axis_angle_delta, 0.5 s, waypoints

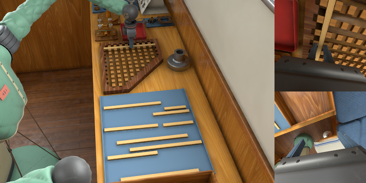R 567 -609 1074, 0 0 -100, 0 -100 0, 110. L 703 467 878, 0 0 -100, 11 -99 0, 23. Base. Camera 706 -942 1871, 2 71 -70, 100 -2 0

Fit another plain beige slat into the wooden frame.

right position: 0.0 -0.1 0.0; rotation: -0.29 -0.96 -0.04 0.1
left position: 0.5 -3.2 2.6; rotation: -0.75 0.56 -0.34 0.4; gripper: 2.3
base: 0.0 0.0 0.0
